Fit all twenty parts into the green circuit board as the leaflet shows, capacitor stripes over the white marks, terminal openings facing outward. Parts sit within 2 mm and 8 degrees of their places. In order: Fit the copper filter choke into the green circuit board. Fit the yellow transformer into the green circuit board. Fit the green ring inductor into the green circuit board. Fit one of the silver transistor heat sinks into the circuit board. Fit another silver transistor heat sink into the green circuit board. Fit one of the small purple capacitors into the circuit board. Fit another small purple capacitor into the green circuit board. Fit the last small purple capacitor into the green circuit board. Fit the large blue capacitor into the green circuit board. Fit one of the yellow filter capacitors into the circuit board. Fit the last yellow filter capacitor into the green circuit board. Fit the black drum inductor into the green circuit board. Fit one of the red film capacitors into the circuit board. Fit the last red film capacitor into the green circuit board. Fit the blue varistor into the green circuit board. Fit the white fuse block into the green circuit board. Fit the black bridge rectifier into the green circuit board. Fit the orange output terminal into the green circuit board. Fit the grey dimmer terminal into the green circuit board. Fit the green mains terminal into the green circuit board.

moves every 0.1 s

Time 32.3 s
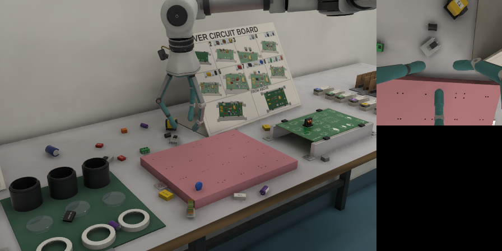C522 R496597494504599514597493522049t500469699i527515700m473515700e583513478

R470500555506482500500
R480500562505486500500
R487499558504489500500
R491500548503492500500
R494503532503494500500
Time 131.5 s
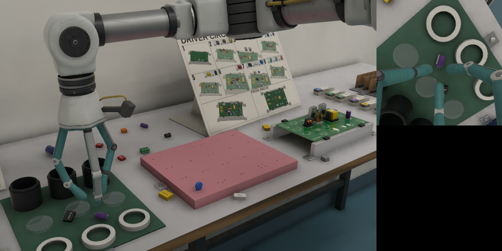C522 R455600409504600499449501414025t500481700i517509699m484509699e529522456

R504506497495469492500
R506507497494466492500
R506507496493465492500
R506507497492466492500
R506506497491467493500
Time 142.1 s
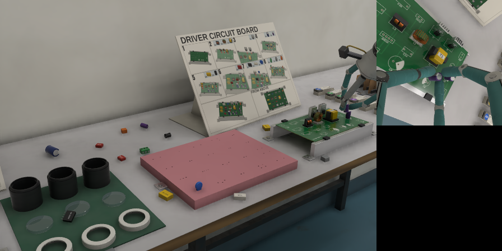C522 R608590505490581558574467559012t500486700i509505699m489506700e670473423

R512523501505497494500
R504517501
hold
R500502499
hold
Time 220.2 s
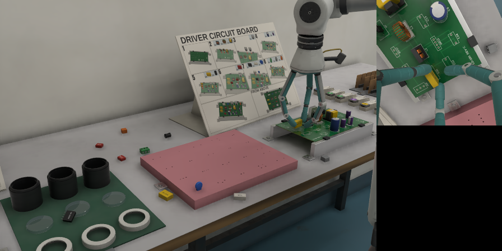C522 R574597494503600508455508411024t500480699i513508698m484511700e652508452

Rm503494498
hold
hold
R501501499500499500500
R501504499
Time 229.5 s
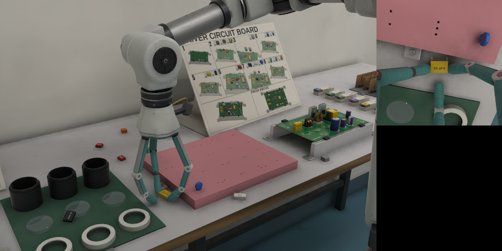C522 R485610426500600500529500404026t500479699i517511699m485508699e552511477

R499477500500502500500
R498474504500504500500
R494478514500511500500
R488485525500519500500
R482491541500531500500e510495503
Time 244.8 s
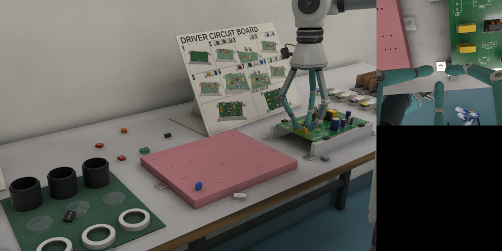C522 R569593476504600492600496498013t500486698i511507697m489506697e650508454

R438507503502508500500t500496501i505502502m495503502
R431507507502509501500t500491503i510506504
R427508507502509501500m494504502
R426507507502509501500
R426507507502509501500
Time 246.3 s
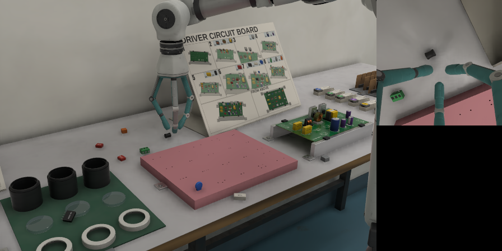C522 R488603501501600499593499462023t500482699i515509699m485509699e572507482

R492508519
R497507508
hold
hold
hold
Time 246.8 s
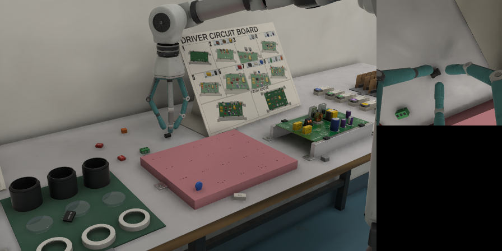C522 R486606507500600500592500461023t500482699i515509699m485509699e569508481

R500504498500501500500
R500509498500502500500
R500512498
R501511498t500502500i498499500m502499500
R501506499t500504500i496498500m504498500
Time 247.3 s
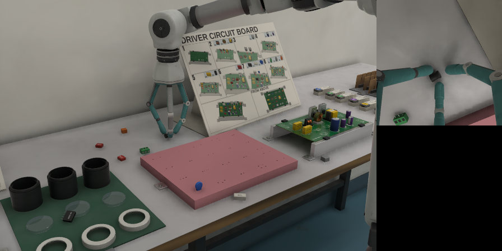C522 R486610507500600500592500460022t500483699i515509699m485509699e568510481

Rt500504500
Rt500504500i496498500m504498500
R500499498t500504500i497498500m504498500
Rt500501499i498499499m502498499
hold
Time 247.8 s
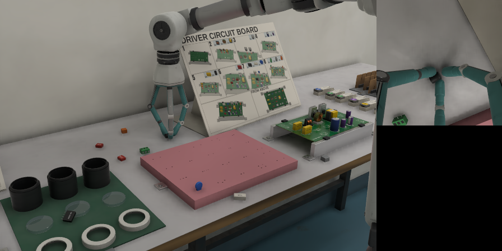C522 R486611507500600500592500460011t500488699i509505699m489507700e568510481

Rt500502500i498499500m502497499
Rt500503500i499499500
hold
hold
R501492499
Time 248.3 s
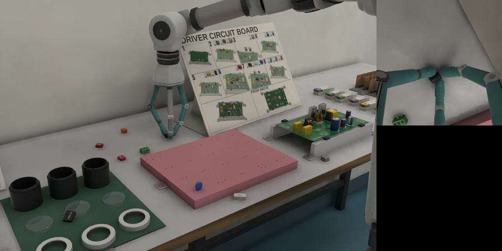C522 R486611507500600500592500460010t500487699i508504699m490507699e568510481

R501484498
R501476496
R501473492
R503478482
R505486470e512490501
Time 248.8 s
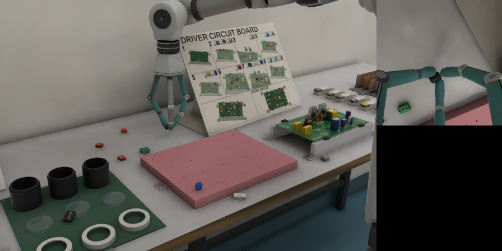C522 R486603504500600500592500460010t500488699i508504699m489507699e570507482

R511493460
R517496457500501499500
R528497466
R538498481
R545498497
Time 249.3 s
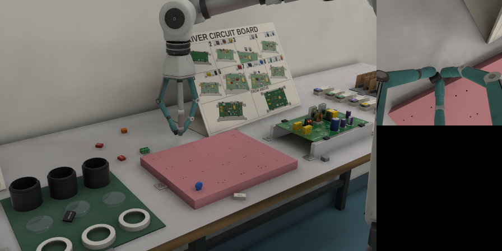C522 R495601490500600501591500459010t500488699i508504698m489507699e581504482

R547498507499501500500
R547499512
R546499514
R547499515
R546499514
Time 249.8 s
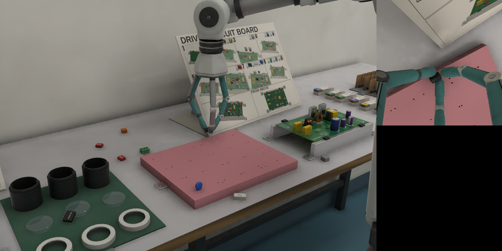C522 R513601495500600500591500458010t500488699i508504699m489507699e600505480

R547499514500501500500
R545499514
R539499512
R531499509
R518499505
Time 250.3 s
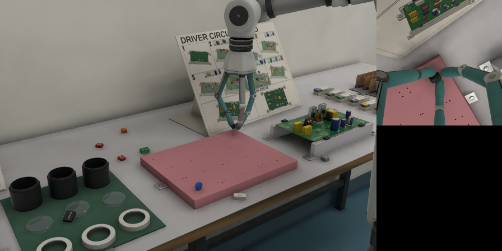C522 R533601502500600500590500457010t500488699i508504698m489507699e616506476

hold
hold
hold
R501505498
R501511498
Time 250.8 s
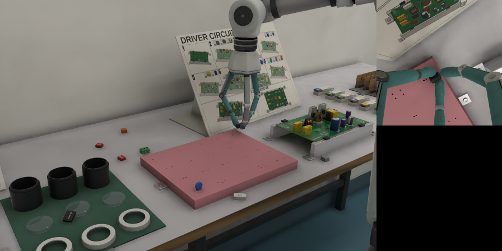C522 R535602502500600500590500457010t500488699i508504698m489507699e617506475

R501511498
Rt500502499m501497499
R500501499t500501500m500499500
Rt500499500m499500500
Rt500498500i501501500m499501500
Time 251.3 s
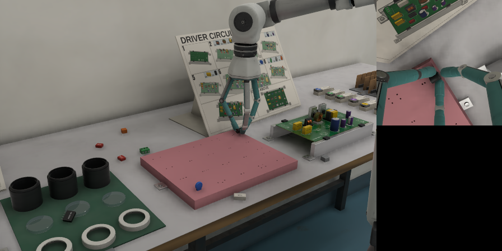C522 R535605502500600500590500457011t500487700i508504698m489507700e617506475

Rt500498500i502501500m498501500
Rt500497500i503502500m498502500
Rt500498500m498501500
hold
R500498498500500501500
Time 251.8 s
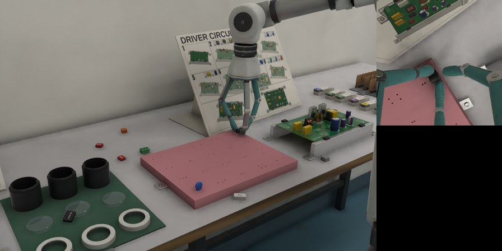C522 R535605502500600500590500457017t500484699i511506699m486509699e617506475

R502499499497500505500
R503499500493500510500i502501500
R507501502486500520500i502501501
R508503503479500529500
R510504505477501535500
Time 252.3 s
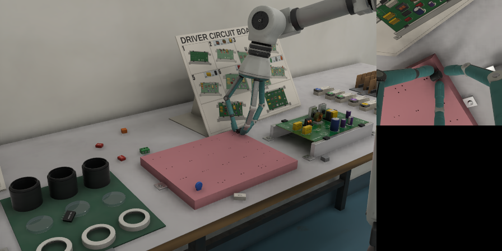C522 R536606501476595481589514457019t500484699i513507699m486508699e625507472

R509505507477501536500
R507505508481502531500
R504503507486502524500
R502501503492501515500
Rt500501500i499500500m501499500
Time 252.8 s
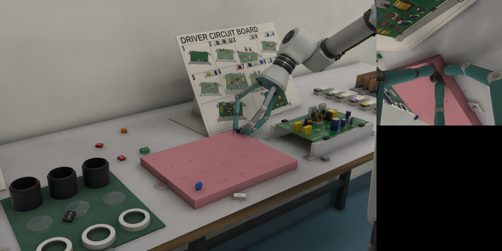C522 R536606503445574461580533450019t500484699i513507699m486509699e628508470

Rt500505500i496498500m504497500
R500498498
Rt500505500m504497500
Rt500501499i498499499m502498499
hold
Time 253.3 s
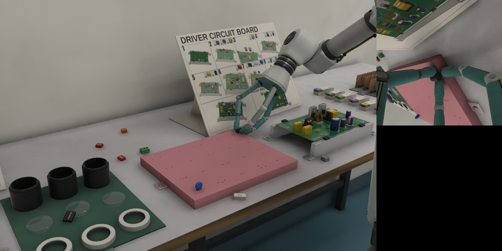C522 R536606503443572461579535449011t500487699i509505699m489507700e628508470

hold
Rm502499499
hold
R501495499
R502491499
R502490499
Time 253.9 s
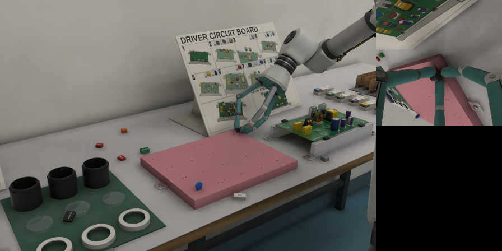C522 R536606503443572461579535449011t500487699i509505699m489507699e628508470

R501492499m501498499
hold
hold
hold
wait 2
R500490498t500503499i498499499m503497499
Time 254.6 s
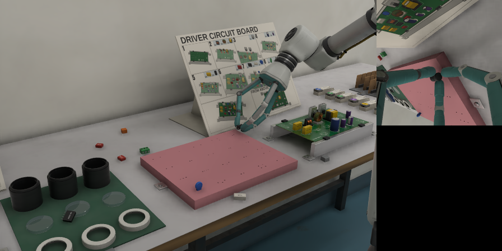C522 R536604503443572461579535449011t500487699i508505699m489507699e629508470

R501480498t500504499i497498499m505496499
R503470499501500499500m505496498
R508466501502501496500i497498499e511499493
R518471505503501490500t500503499i498499499m503497498e511499493
R529478510505501483500e508499494
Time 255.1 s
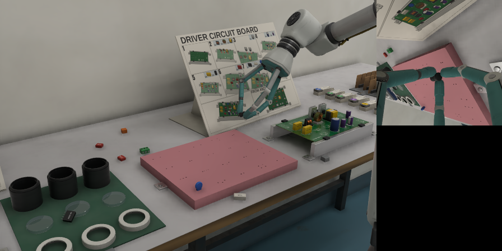C522 R539594504446575462580532449010t500488699i508504698m489506699e634507467

R544485516508502475500m503497499e507497496
R555487521512503469500i498498499m504496498
R562487524514504465500i497498499
R564487525515505463500
R564487525516505462500m504496499
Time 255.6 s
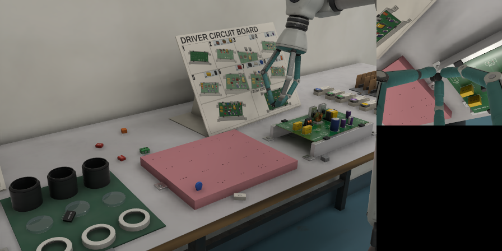C522 R564590514483596479586504448009t500488699i507504698m489506699e637504464

R563488524517505462500
R562489523518505462500
R560490522518505463500
R555493520518504466500
R549499518516503469500
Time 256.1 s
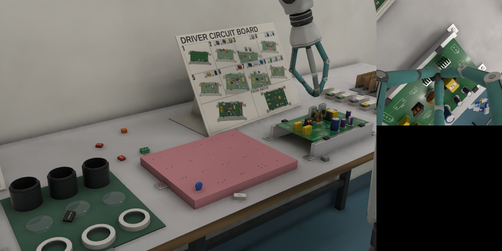C522 R594586527535594504575475438009t500488699i507504698m489506699e636502465

R540513514514503475500
R530525510510502481500
R518531505506501488500i499499500m504497499
R509528502503500494500
R503518499
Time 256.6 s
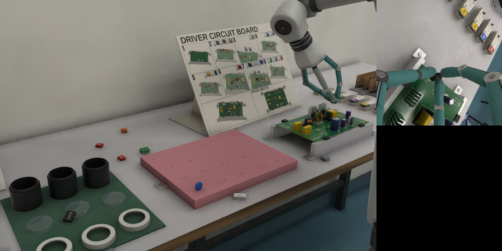C522 R608594532558580515565465432010t500488699i508504699m489506699e631503469

R501508498501500500500
hold
hold
hold
R500500498501500503500
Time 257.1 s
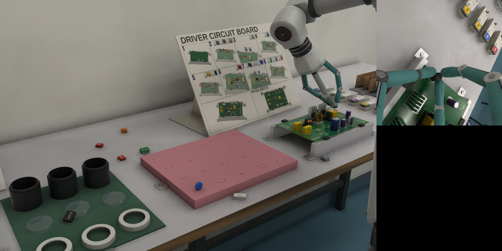C522 R608597532558580515565466432010t500488699i508504699m489506700e630504469

R500502497502501505500t500502500i498498499
R501502497
hold
hold
hold
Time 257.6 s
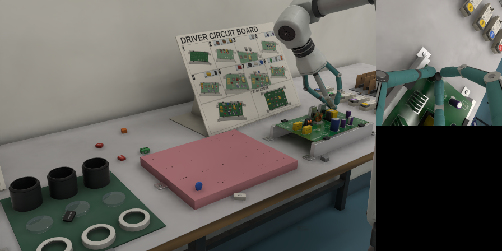C522 R608598532555582516565469431010t500487699i508504698m489506699e632503468

hold
R500500498501500502500e503503499
R500502497501500503500e504502498
Rt500503499i498499499m503496498e504503499
hold
hold
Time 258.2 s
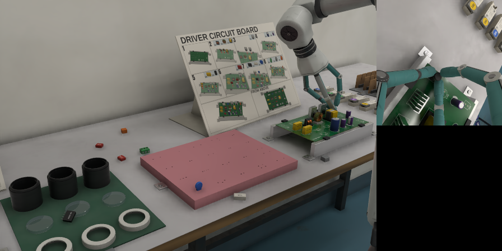C522 R607599532553583517566472431010t500487699i508504698m489505699e634504467

hold
hold
R501499499
Rm502498499
Rt500501500i499500500m501499500
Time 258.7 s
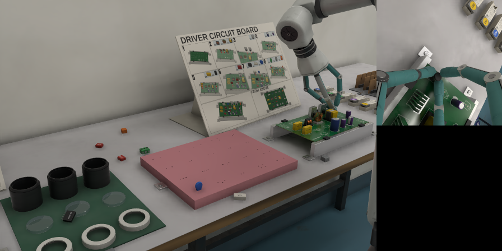C522 R608599532553583517566472431010t500487699i508504698m489506699e634504467

R501499498t500499500i501500500m499500500
Rt500498500i502501500m499501500
Rt500498500i502501500m498501500
Rt500498500i502501500
Ri503502500
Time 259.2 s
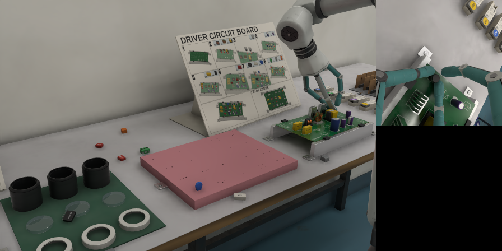C522 R608599532553583517566472431014t500485699i509505698m487507699e634504467

Ri503502501m499501500
Ri503502501
Ri502502501
hold
Ri501501500
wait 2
R501496499500502507500t500498500i502501500m499501500
R503495499500505513500
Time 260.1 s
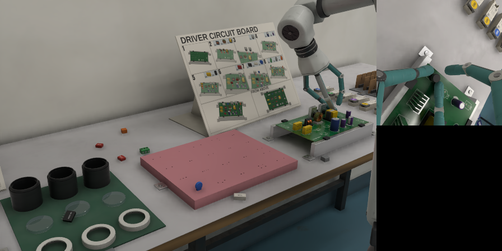C522 R608599532550585516566474430021t500483699i515509699m485508699e635504466

R506493499498509521500m499501500
R507492499497511526500
R507491500496513529500
R507492501495513529500
R506494500495512526500
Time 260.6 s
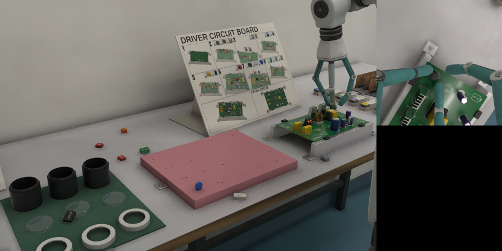C522 R608597531516599504559494420023t500482699i516509699m485509700e646502457

R505497500495510522500
R503503499497507514500
R502508499t500503500i498499500m503499500
R500508499t500505500i496498500m504498500e498508502
R499504499500500501500t500505500m504497500e497507503
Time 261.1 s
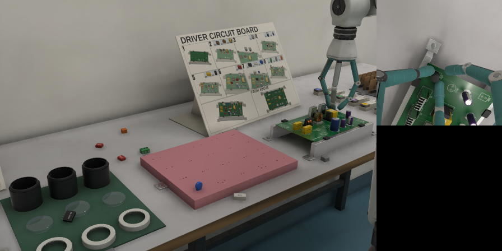C522 R608600531500600500553500415018t500485699i514508699m487508700e650504454

R499500498t500505500i496498500m504497500e497503503
Ri496497500e497500503
R500498498t500503499i497498499m504497498
hold
hold
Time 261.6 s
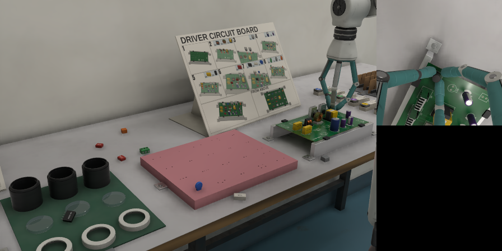C522 R608600531500600500553500415010t500487699i508505698m490507699e650504454

R500493498
R500488498500499500500
R500487497500494500500
R501490496500486500500
R501494495500474500500
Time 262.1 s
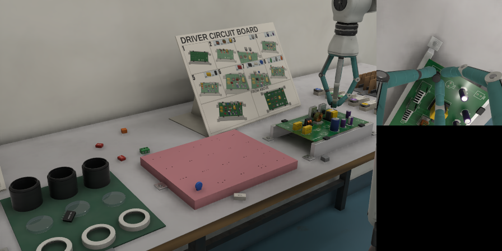C522 R608596531500600500562500421010t500488699i509505698m490507699e651503453

R502496494500464500500e501502499
R502496492500456500500e502504498
R502496491500452500500e502503498
R502496491500450499500e502502498
R502496491500450499500e502503498
